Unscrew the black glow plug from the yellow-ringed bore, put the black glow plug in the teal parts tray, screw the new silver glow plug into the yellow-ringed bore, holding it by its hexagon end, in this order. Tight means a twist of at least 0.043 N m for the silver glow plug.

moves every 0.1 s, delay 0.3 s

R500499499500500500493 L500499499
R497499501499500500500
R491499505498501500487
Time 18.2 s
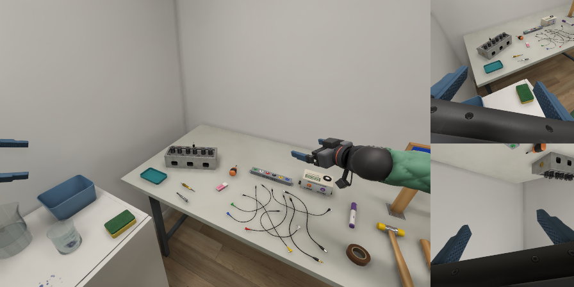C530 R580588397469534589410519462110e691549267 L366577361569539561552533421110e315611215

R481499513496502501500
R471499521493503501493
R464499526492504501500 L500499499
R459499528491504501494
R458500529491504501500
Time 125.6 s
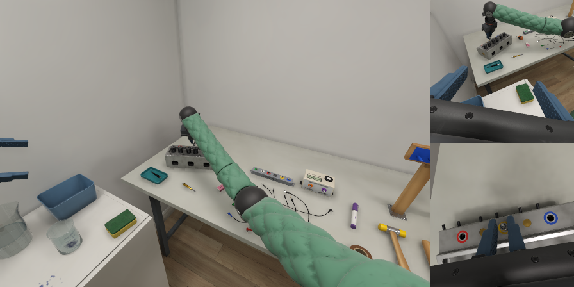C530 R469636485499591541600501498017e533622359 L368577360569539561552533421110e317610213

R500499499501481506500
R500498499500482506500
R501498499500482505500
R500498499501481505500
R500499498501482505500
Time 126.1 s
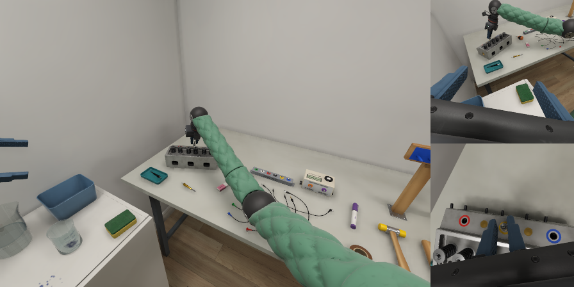C530 R468636485476590537594511533017e539625358 L368577360569539561552533421110e317610213

R501498498500482505500
R501498499500481505500
R501498499501481506500
R500499498501482506500
R500499497500482505500
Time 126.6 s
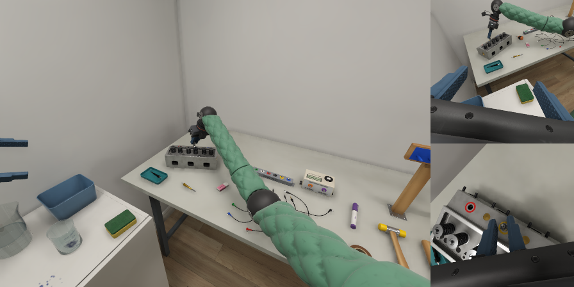C530 R468636485459587527577518561017e542624359 L368577360569539561552533421110e317610213

R500500497500481505500
R501502497500481505500
R501502497500482505500
R501502496501483505500
R501500497501485504500
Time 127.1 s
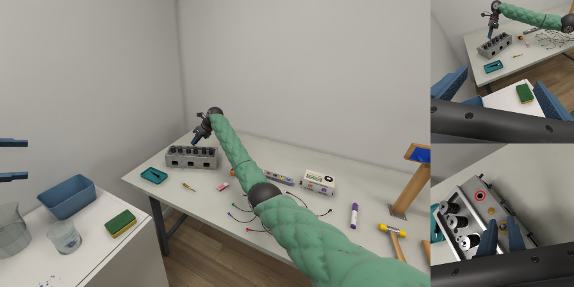C530 R467637484442581507545524586017e542617363 L368577360569539561552533421110e317610213

R501499497500489503500
R501497498500494502500
hold
R501498498
R501499498500500500483
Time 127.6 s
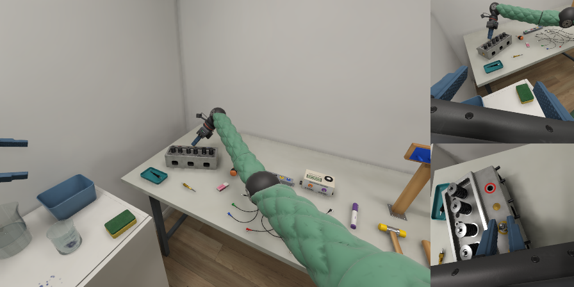C530 R467638483437577493521526594017e540609366 L368577360569539561552533421110e317610213

hold
hold
hold
R502498498500501500500
R502498499500505499500
R502498499500509498500
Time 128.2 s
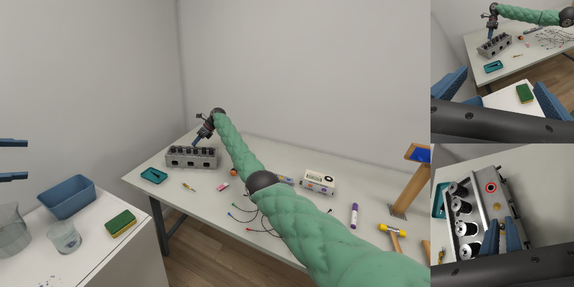C530 R467638483437577493521526594011e540609366 L368577360569539561552533421110e317610213

R502498499500513497500
R502498500499517496500
R502498500499519495500
R502498500499519495500
R502498500499518496500
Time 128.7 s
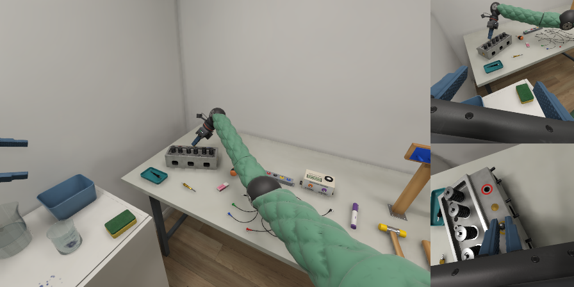C530 R467638484440580503537524589011e542617363 L368577360569539561552533421110e317610213

R502498499500518496500
R502498499500518496500
R502498499499518496500
R502498499499518495500
R502498499499519495500
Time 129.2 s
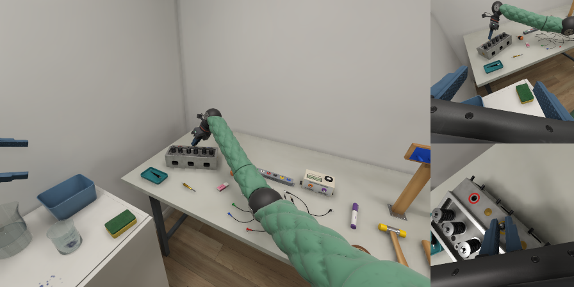C530 R468639484453585522569520570011e543625359 L368577360569539561552533421110e317610213

R502498499499519496500
R502498499499518496500
R502498499499518496500
R502498499499518496500
R502498499499518495500
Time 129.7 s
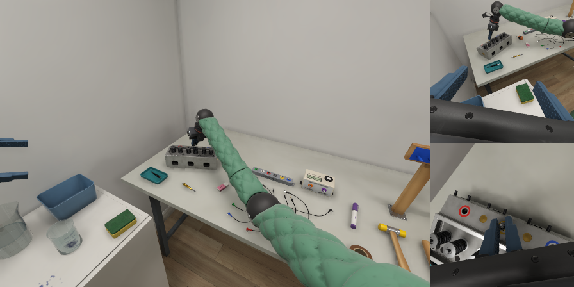C530 R468639484472589535591512541011e540626358 L368577360569539561552533421110e317610213

R502498499500518496500
R502498499500519496500
R502498499499519496500
R502498498499518496500
R502498498500518495500
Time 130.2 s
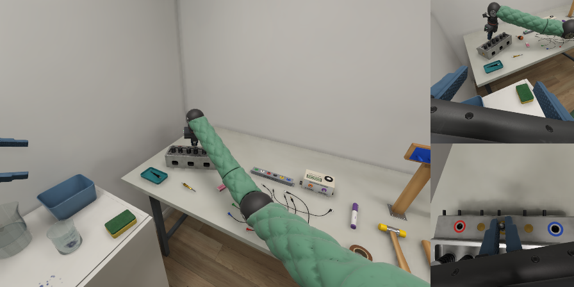C530 R469639485494591541600504506011e534624358 L368577360569539561552533421110e317610213

R502498498499518495500
R502498498499518496500
R502498498500518496500
R502498498500518496500
R502498498499518496500
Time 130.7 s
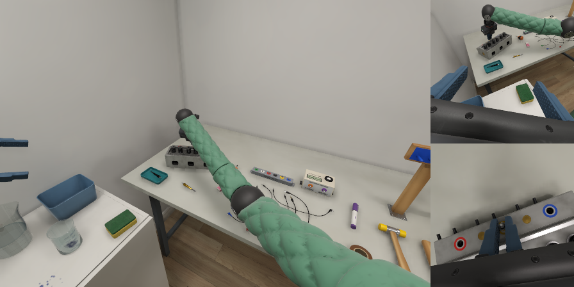C530 R470639485518591538595494471011e526617359 L368577360569539561552533421110e317610213

R502498498499518496500
R502498497500515497500
R502498497500511498500
hold
R501498497500501500500
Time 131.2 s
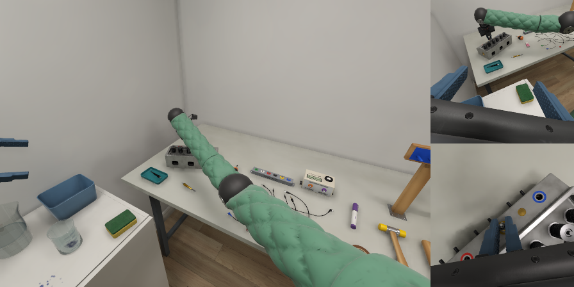C530 R470639485536589529580486442011e517607362 L368577360569539561552533421110e317610213

hold
R501498498499500500500
hold
hold
R501498497500500500510
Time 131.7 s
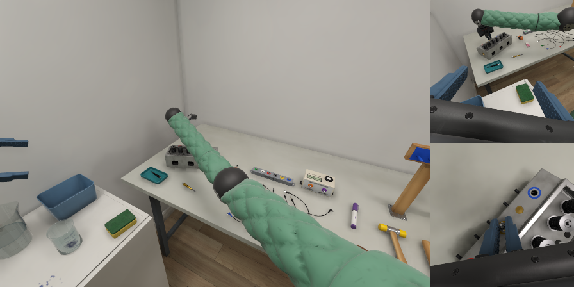C530 R470639484541588525574484434011e514602362 L368576360569539561552533421110e317610213

R501498497500500500509
hold
hold
R502498499500499501500
R502496500500495502500
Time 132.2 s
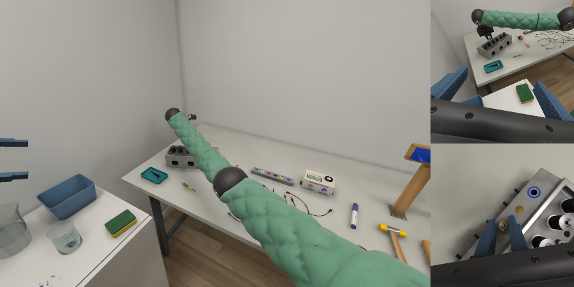C530 R470639484541588524574484434020e514602362 L368577360569539561552533421110e317610213

R502494500500491503500
R501493501501487504500
R500493501501483505500e513509501
R500496500500481505500
R502497500500481505497
